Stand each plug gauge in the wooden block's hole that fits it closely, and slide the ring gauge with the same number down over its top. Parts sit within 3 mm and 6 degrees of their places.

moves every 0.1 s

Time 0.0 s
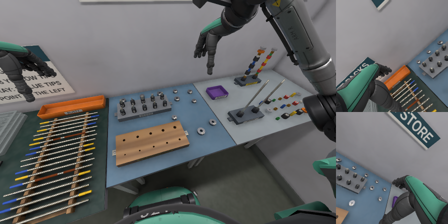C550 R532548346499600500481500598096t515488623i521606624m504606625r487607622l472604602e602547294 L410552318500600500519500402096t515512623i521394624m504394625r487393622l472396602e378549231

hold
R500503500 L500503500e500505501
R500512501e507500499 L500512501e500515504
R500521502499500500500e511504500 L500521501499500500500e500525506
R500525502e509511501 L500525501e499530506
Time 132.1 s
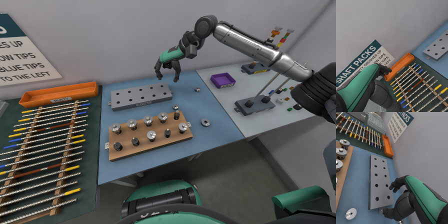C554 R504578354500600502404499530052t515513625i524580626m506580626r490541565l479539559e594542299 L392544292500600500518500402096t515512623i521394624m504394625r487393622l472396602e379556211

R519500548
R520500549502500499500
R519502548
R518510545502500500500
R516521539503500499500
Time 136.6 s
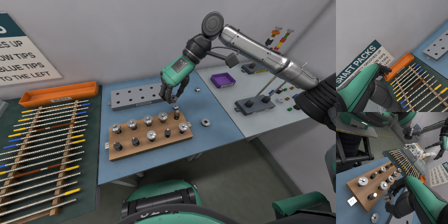C554 R508576318496600505419499441024t515526624i524566626m506565625r490543556l478542551e599545295 L392544292500600500518500402096t515512623i521394624m504394625r487393622l472396602e379556211

R493500453499481500500
R493503453499481500500
R494507456499482500500
R496512467499485500500
R498515480499490500500
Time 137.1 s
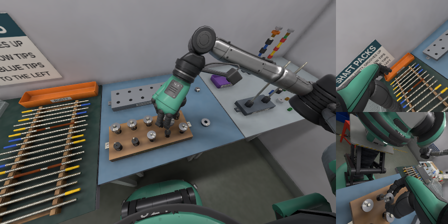C554 R505578296495600503442499418024t515526624i524566626m506565625r490543556l478542551e597548296 L392544292500600500518500402096t515512623i521394624m504394625r487393622l472396602e379556211

R499510491499495501500
R499504497500498501500
hold
hold
R499502500
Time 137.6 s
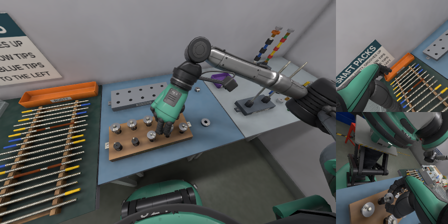C554 R505581294494600502446498416024t515526624i524566626m506565625r490543556l478542551e597549295 L392544292500600500518500402096t515512623i521394624m504394625r487393622l472396602e379556211

R498505500
R498507500
R497508500
hold
hold
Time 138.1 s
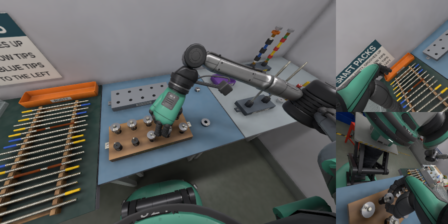C554 R504585294494600502446498416024t515526624i524566626m506565625r490543556l478542551e596551296 L392544292500600500518500402096t515512623i521394624m504394625r487393622l472396602e379556211

hold
hold
R501505500
R502509500
R502510500
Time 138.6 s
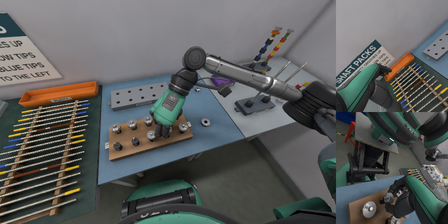C554 R504586294494600502446498416024t515526624i524566626m506565625r490543556l478542551e596551295 L392544292500600500518500402096t515512623i521394624m504394625r487393622l472396602e379556211

R501507500e501499500
R500504500500500499500
hold
hold
hold
Rt501505499i500497499m500497499
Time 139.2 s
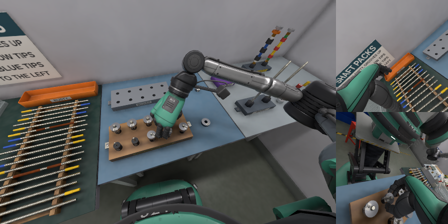C554 R504588294494600502446499416024t515526624i524566626m506565625r490543556l478542551e596551295 L392543291500600500518500402096t515512623i521394624m504394625r487393622l472396602e379556211

R500499499t500499500i500499500m500499500
Ri500501500m500501500
R500496500t500499500i500502500m500502500
R502485501t500499500i500503500m500503500
R506474502t500498500i500503500m500503500
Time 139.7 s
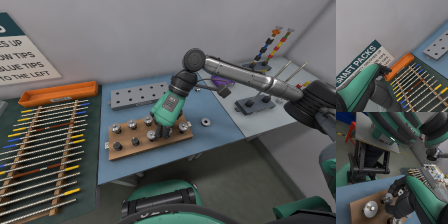C554 R504586294494600502446499416028t515524624i524568626m506567626r490543556l478542551e596550295 L392544291500600500518500402096t515512623i521394624m504394625r487393622l472396602e379556211

R520473508500499499500t500492500i500509500m500510500r500500503l501498502
R536479515499497499500t500487500i500513500m500514500r500499504l501498503
R547488521499497498500i500512500m500512500r500497504l500498506
R550495522499497498500t500494500r500498505e524489481
R551499522498497498500i500502500r500499505l500500502e522489481
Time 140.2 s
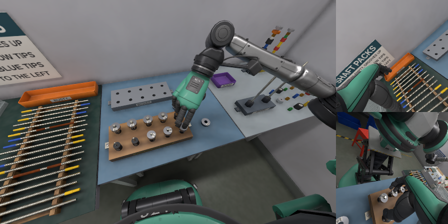C554 R522577302496600501450499414056t515511624i524583626m506582626r490540561l478539556e606545289 L392544292500600500518500402096t515512623i521394624m504394625r487393622l472396602e379556211

R551502522498497497500r500501503l501500502
R548510521499497497500r500500502
R543519519499497497500r500500502
R528534512l500500502
R512545505500499499500l500500501
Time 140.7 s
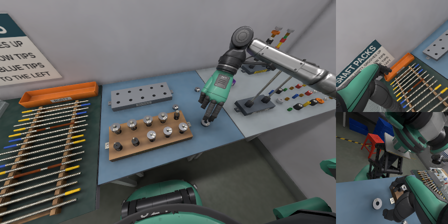C554 R544585312499600499453498411057t515511624i524583626m506583626r490540566l479539559e613544282 L392544292500600500518500402096t515512623i521394624m504394625r487393622l472396602e379556211

R503542501
R500531500
R500517499
hold
hold
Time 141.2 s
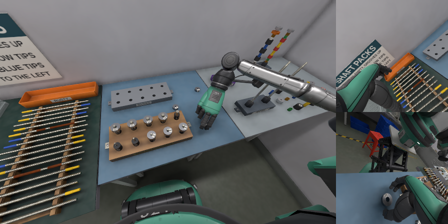C554 R545599312500600499454499411057t515511624i524583626m506583626r490540566l479539559e613548280 L392544292500600500518500402096t515512623i521394624m504394625r487393622l472396602e379556211

R500499500
R500500500t500503500i500498500m500497500
R500507500t500509500i500492500m500491500
R500514500t500512500i500488500m500487500e499500501
R500511500t500511500i500487500m500487500
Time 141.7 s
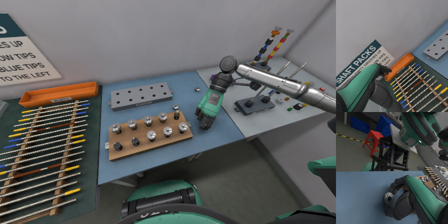C554 R545602312500600499454499411041t515518624i524575626m506574626r490540566l479539559e613548281 L392544292500600500518500402096t515512623i521394624m504394625r487393622l472396602e379556211

Rt500510500i500486500m500487500
Rt500503500i500493499m500494499
Rt500502499i499498499m500498499
Rt501508498i499497498m500498498r500500498l500500499
Rt502513497i499496498m500496498r500500497l501500497
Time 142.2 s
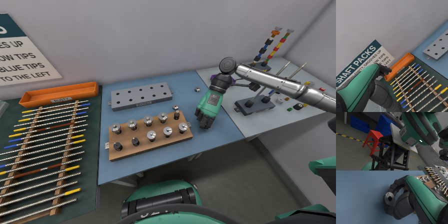C554 R545602312500600499454499411031t515522624i524568625m506567626r490540565l479539559e613548281 L392544292500600500518500402096t515512623i521394624m504394625r487393622l472396602e379556211

Rt501509498i499496499m500497498r500500497
R500497500t501507499r500500497l501501497
R500490500m500497499r500500497
R500480500r500500497l500500498
R500466500r500500497l500500498
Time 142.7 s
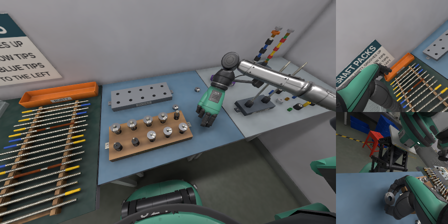C554 R545597312500600499454499411031t515522624i524568626m506567625r490540560l479540555e613547281 L392544292500600500518500402096t515512623i521394624m504394625r487393622l472396602e379556211

R498454500
R491449500500499500500t501509498i499495499r500501498l500501498
R480454501499498500500t501510498m500496499r500501498l500501498
R464470502499497500500t501511498i499494499
R450486504499496500500m500495498r499501498l500501499e466503533
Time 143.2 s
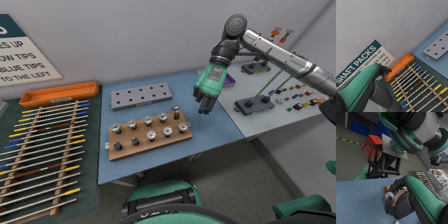C554 R537577313500600499456499410030t515523624i524568626m506567625r491541557l479541552e608544288 L392544292500600500518500402096t515512623i521394624m504394625r487393622l472396602e379556212

R444498504499496500500l500501499e460504533
R447504504500496500500t500510498r499501499
R460512502500497500500
R476517501500498500500
R490513500
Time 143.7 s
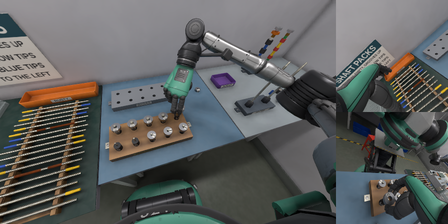C554 R514581314501600497462498408030t515523624i524568626m506567625r490542556l478542551e591547300 L392544292500600500518500402096t515512623i521394624m504394625r487393622l472396602e380556211

R497505500
hold
hold
R500502499
R499505499
R498507499
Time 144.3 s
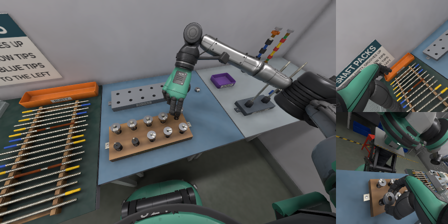C554 R513583314500600498462498408030t515523624i524568626m506567625r490542556l478542551e590548300 L392544292500600500518500402096t515512623i521394624m504394625r487393622l472396602e379556211

R497507499
R498505499
hold
hold
hold
R501504500
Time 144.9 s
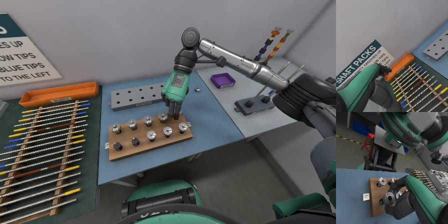C554 R512585313500600498462498408030t515523624i524568626m506567625r490542556l478542551e589549300 L392544292500600500518500402096t515512623i521394624m504394625r487393622l472396602e379556211

R502509500
R501510500
R500507500
R500504500
hold
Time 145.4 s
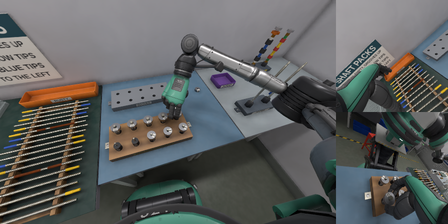C554 R513589314500600498462498408030t515523624i524568626m506567625r490542556l478542551e590551299 L392544292500600500518500402096t515512623i521394624m504394625r487393622l472396602e379556211

hold
hold
R500499500t500505499i500497499m500498499r500501500
Rt500501500i500499500m500499500r500500499
R500498500t500499500i500501500m500501500r500499500
